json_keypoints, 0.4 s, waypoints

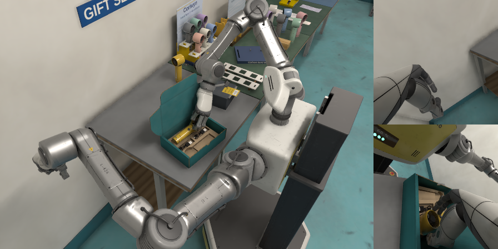R 377 44 66, 36 16 -92, -56 83 -8, 57, tips 13 14 134, 26 88 136, 6 87 135, -11 43 70. L 561 588 172, 0 0 -100, -100 0 0, 6, tips 17 -35 123, 18 -67 124, 7 -47 80, -11 -44 71. Base. Camera -93 815 963, 39 -58 -71, -83 -56 0
{"right": {"points": [333.6, 24.4, 176.1, 398.8, 12.4, 68.9, 356.0, 75.6, 63.2], "thumb": [12.7, 14.5, 133.6], "index": [25.8, 87.7, 135.7], "middle": [6.4, 86.8, 135.2], "ring": [-10.7, 43.3, 70.4]}, "left": {"points": [560.6, 587.9, 291.9, 547.6, 587.8, 171.9, 573.4, 587.6, 171.9], "thumb": [17.1, -35.0, 122.6], "index": [18.3, -66.9, 123.6], "middle": [6.8, -47.2, 79.8], "ring": [-10.7, -43.7, 71.5]}, "base": [0.0, 0.0, 0.000]}

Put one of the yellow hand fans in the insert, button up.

{"right": {"points": [324.6, 29.6, 168.8, 397.5, 14.1, 67.3, 355.4, 76.9, 56.2], "thumb": [12.4, 13.8, 133.7], "index": [25.1, 87.3, 135.7], "middle": [6.4, 87.0, 135.2], "ring": [-10.5, 43.4, 70.5]}, "left": {"points": [560.6, 587.9, 291.8, 547.5, 587.8, 171.9, 573.7, 587.7, 171.8], "thumb": [17.2, -35.1, 122.6], "index": [18.4, -66.3, 124.1], "middle": [6.8, -47.5, 79.6]}, "base": [-0.1, -0.1, 0.000]}
